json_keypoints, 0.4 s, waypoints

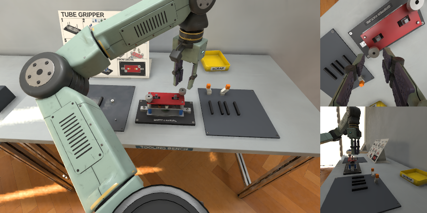R 653 -79 999, 0 0 -100, 59 80 0, 36. Base. Camera 236 1 1320, 68 1 -73, 1 -100 0
{"arm": {"points": [652.9, -78.1, 1119.4, 636.6, -101.2, 999.4, 669.9, -56.0, 999.3]}, "base": [0.0, 0.0, 0.000]}

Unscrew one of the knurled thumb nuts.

{"arm": {"points": [652.8, -79.1, 1094.1, 632.6, -98.8, 974.1, 672.5, -59.4, 974.0]}, "base": [0.0, 0.1, 0.000]}
